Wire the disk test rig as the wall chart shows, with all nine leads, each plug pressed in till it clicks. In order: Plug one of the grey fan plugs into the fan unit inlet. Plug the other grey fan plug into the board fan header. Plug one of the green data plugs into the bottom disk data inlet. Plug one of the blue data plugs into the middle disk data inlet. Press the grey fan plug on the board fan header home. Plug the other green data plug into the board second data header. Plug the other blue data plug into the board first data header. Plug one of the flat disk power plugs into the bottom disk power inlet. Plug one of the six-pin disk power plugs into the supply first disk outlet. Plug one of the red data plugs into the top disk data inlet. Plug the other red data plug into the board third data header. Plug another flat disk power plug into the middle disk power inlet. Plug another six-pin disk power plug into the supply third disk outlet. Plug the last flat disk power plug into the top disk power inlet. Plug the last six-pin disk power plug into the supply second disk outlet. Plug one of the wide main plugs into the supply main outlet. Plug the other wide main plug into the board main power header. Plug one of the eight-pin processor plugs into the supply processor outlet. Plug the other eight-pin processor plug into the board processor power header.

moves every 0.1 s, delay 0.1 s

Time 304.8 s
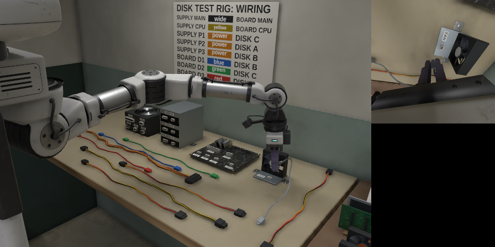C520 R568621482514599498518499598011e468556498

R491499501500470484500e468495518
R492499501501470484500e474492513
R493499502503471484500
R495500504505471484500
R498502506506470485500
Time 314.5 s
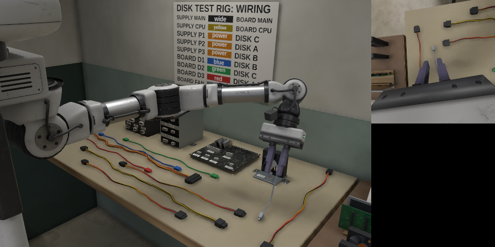C520 R557612450472587459418500557020e483567486

R485538481e489522509
R488534483e491518506
R490528486
R495517491
hold
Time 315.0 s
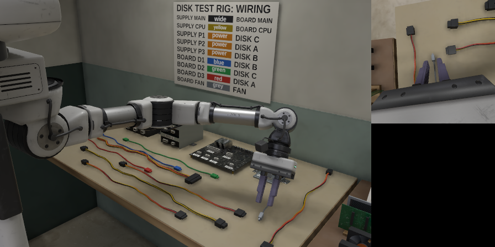C520 R551628441472586459418501557020e479576489

R500500500
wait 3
R500500500
R499502499
R498504498500500501500
R498506498
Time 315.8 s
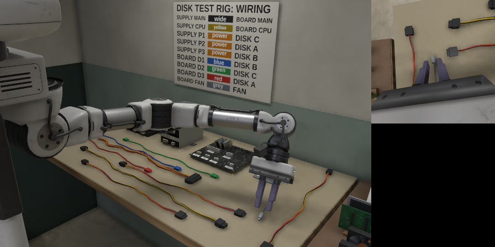C520 R550629441472586458418501557020e479577489

R498506498
R498506498
R498505497
R498505497
R499506498
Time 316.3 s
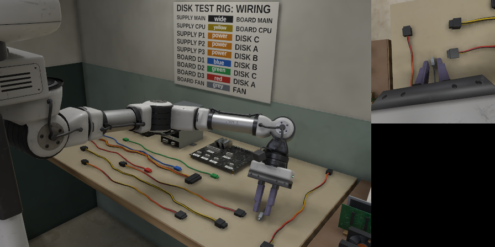C520 R549632440471586458418500557020e479578489

R499506499
R499504499
hold
hold
hold
